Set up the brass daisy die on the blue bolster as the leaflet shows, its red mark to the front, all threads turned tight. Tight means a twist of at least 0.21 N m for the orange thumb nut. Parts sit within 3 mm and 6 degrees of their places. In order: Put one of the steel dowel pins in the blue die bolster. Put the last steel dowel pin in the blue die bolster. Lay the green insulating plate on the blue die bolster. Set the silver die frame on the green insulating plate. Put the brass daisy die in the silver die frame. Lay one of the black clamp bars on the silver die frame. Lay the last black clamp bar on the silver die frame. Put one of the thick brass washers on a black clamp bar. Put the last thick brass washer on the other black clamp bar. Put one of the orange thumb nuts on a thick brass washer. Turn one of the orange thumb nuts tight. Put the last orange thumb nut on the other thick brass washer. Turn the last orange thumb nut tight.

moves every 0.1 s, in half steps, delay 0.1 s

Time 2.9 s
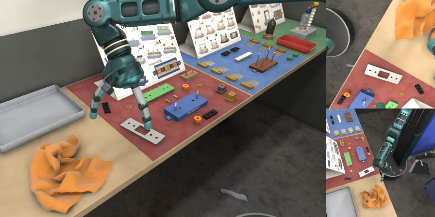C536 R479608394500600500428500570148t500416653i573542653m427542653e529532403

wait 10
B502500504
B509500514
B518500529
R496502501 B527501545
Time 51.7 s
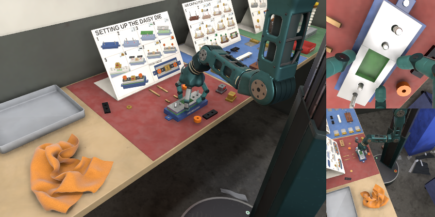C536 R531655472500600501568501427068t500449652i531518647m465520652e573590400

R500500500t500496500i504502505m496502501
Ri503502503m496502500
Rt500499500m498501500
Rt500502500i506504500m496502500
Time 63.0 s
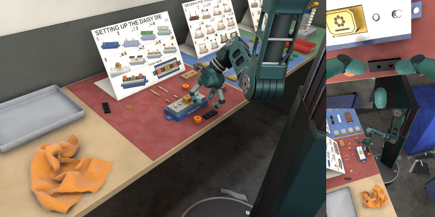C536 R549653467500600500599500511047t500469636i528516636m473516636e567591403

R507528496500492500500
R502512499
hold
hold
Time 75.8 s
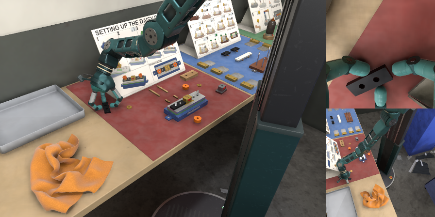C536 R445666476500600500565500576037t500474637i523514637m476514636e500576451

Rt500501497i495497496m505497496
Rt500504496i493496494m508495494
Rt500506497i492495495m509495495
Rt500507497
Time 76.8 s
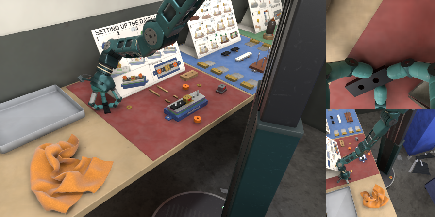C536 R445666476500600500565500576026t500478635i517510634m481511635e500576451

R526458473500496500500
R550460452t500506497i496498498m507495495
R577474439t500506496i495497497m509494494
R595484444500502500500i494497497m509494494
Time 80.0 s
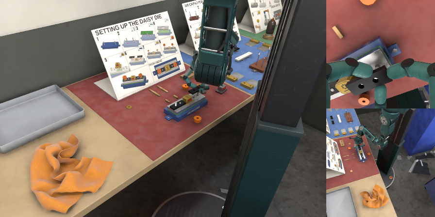C536 R541650488496600497596503472025t500478636i517510635m481511636e537591423

R502508499m509492493
R499510498m508492493
R500512500m509492493
R500512500m509492492
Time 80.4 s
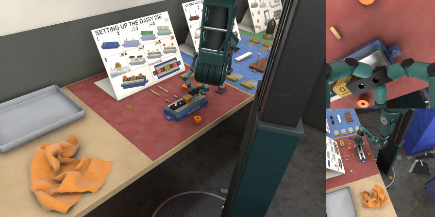C536 R541652488496600497596503472025t500478636i517510635m481511636e537591423

R500510500m509492492
R500510500t500508494m508492493
R500510500m508492493
R500510500m508492493
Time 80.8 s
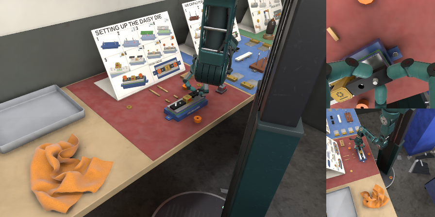C536 R541654488496600497596503472025t500478636i517510635m481511636e537591423

R500510500t500507495m508492493
R500510500m508492493
R500510500m508492493
R500506500m508492493
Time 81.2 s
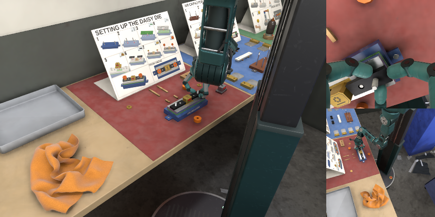C536 R542656488496600497596503472025t500478636i517510635m481511636e537591423

Ri496498499m508492493
Rm508492493
Ri497498499m508492493
Rt500506496i497499499m506494495
Rt500502499i499500500m502498499
Rt500499500i501500500m499500500
Rt500498500i501501500m499501500
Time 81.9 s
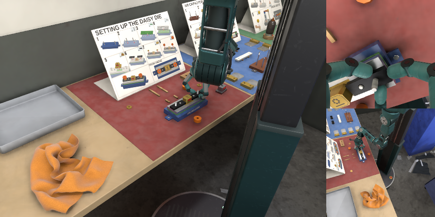C536 R542657488496600497596503472026t500478636i517510636m481511635e537591423

Rt500497500i502501500m498501500
Rt500497500i502501500m497502500
Rt500495501i506503500m495503501
Rt500495501m494503501
Rt500495501m494503501
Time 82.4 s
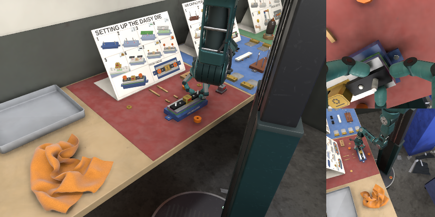C536 R542657488496600497596503472035t500474635i521512636m477513635e537591423

Rt500496501m495503501
R500498500t500496501i501501501m499501501
R501484502i499500500m501500500
R501468509t500502500i495497498m506497498
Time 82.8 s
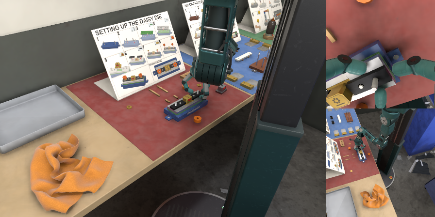C536 R542656488496600497596503472043t500468636i524514636m473516636e537591423

R506464542502496499500t500507498i491495495m510494495
R510472577502494499500t500501500i499500501m501500501
R515488605502492496500t500504501m501500503
R515504613502490496500t500501500i500500502m500500502
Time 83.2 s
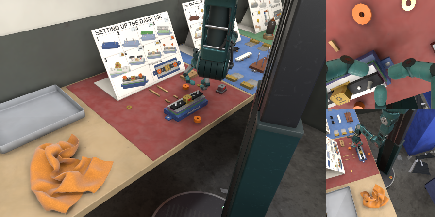C536 R543650498497600498597502475033t500472636i519511635m479512635e540590430

R514522608502490496500t500506498i494496497m506496497
R514532594503492498500t500501500i500500501m501500500
R510538563503494498500t500501501i503502501
R505538533
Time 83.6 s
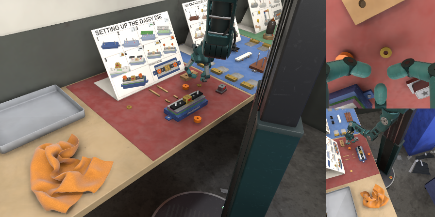C536 R546655519500600499598500481028t500476636i518510635m481511635e545584452

R502526511
hold
hold
hold
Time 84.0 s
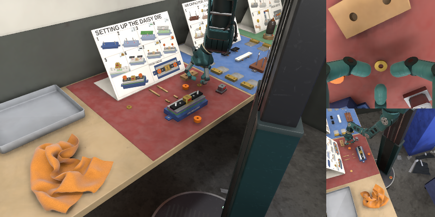C536 R547659522500600499598500482031t500476636i521512636m480512636e547581458

R499510498
R500520500503500501500
R500526500
R503526501
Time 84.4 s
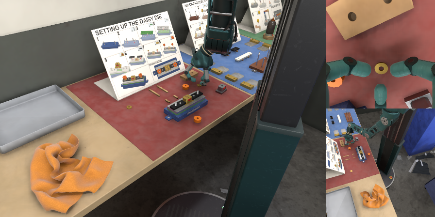C536 R546661522500600500598500482031t500476636i521512636m480512636e547581458

R502522499
R500516500
R499510498
R500504500
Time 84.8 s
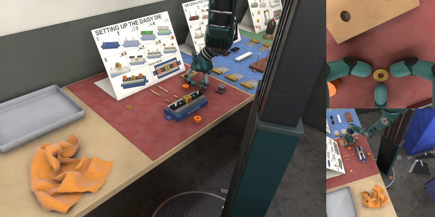C536 R547666522500600501598500482031t500476636i521512636m480512636e548580460

hold
Rt500503501i498499501m502499501
Rt500505500i496498500m504498500
hold
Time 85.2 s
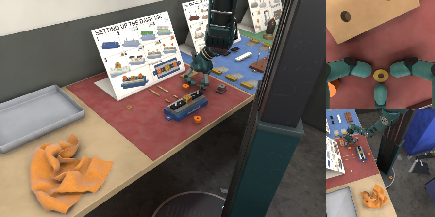C536 R547666522500600501598500482030t500477636i520512636m480512636e548580461

Rt500504500i496497500m504498500
Rt500503500i496498500m504498500
Rt500503500i496498500
Rt500503500i496498500m504498500
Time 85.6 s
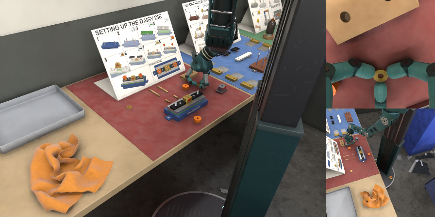C536 R547666522500600501598500482020t500482636i516509636m484509636e548580461

Rt500503500i496498500m504498500
Rt500499500i499499500m499500500
Rt500501499i497498498m503498498
Rt500502498i496498497m504498497
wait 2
R498486494
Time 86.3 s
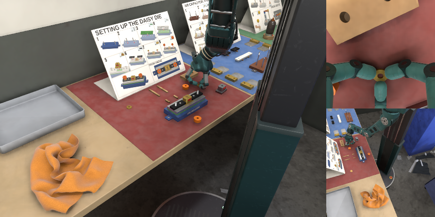C536 R547666522500600501598500482016t500484636i514508636m485508636e548580461

R496468483
R492454455i495497497m505497497
R487450427t500503499
R482448404t500504498i494497496m506496496
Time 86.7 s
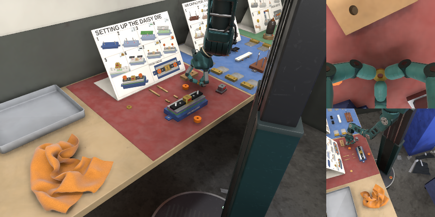C536 R546661518500600501598500482016t500484636i514508636m486508636e546584453

R479450396i493496496m507496496
R480456393t500505497i493496495
R482464401t500505496i492495494m508495495
R485480423
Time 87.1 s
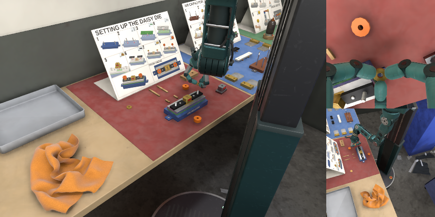C536 R542650498500600501598500482016t500484636i514508636m486508636e540590431

R489496447
R494504473
hold
hold
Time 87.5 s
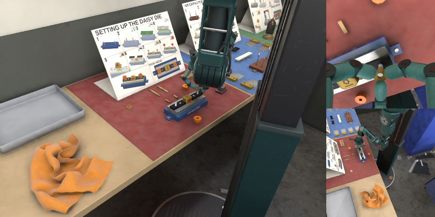C536 R540648486500600501598500482016t500484636i514508636m486508636e536591420

hold
R501502502498500501500
R503506501
R504508502497500499500
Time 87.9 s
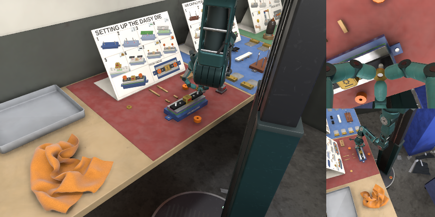C536 R540648486500600500598500482016t500484636i514508636m486508636e536591420

R501506502
R499506503
R500510500
R500512500
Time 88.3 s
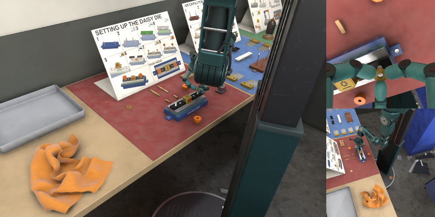C536 R540650487500600499598500482016t500484636i514508636m486508636e536591421

R500512500
R500512500
R500512500
R500510500
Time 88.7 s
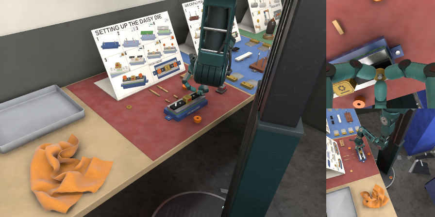C536 R540652486500600499598500482016t500483636i514508636m486508636e537591421

R500510500
R500510500
hold
hold
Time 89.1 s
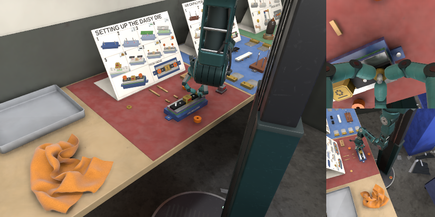C536 R540654486500600499598500482016t500483636i514508636m486508636e537591421

R500500500
hold
hold
hold
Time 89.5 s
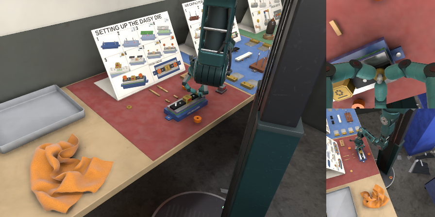C536 R540654486500600499598500482016t500483636i514508636m486508636e537591421

Rt500505498i493496496m507495495
Rt500502499i497498498m503498498
Rt500499500i501500500m499500500
hold
Rt500498500i502501500m498501500
Rt500497500i503502500m497502500
Rt500497500i504502500m497502500
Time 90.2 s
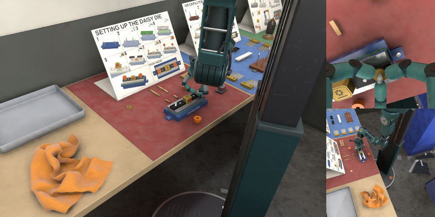C536 R540654486500600499598500482018t500482636i514508636m485509636e537591421

hold
hold
R498486501
R494470499t500498501i501501501m498501501
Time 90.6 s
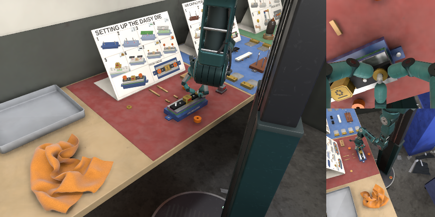C536 R540654486500600499598500482024t500479636i518510636m482510636e537591421

R465466494500498500500t500496501i503502501m497502501
R429474487500496500500m497502500
R401488482500494500500t500498500i502501500
R390502479501492502500
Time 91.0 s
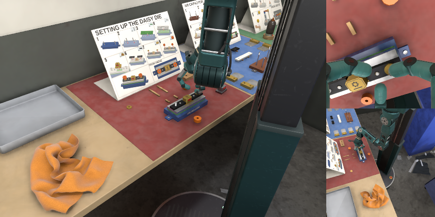C536 R536649486500600499598500482029t500477637i520511637m480511637e536591418

R386512477501492502500
R386514480
R386514480499496503500
R387514481499498503500
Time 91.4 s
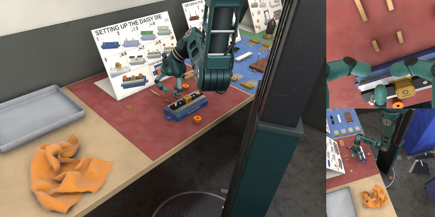C536 R511650481501600500599499488032t500476637i521512637m479512636e537591414

R387516481
R386516480501504502500
R389520480501508502500
R395522483501510502500
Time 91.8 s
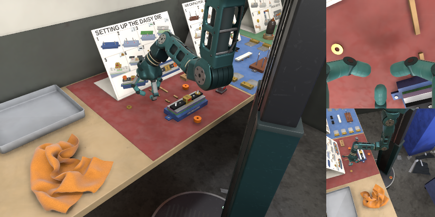C536 R488653477501600499599499488032t500476637i521512637m479512636e537591418

R419526487499508503500
R448526491
R475520495
R490508499501502502500
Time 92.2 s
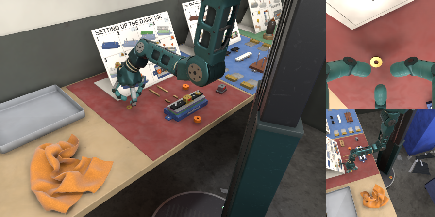C536 R471658474501600499599499483032t500476637i521512637m479512636e533591424

hold
hold
R501510502501500502500
R499522503
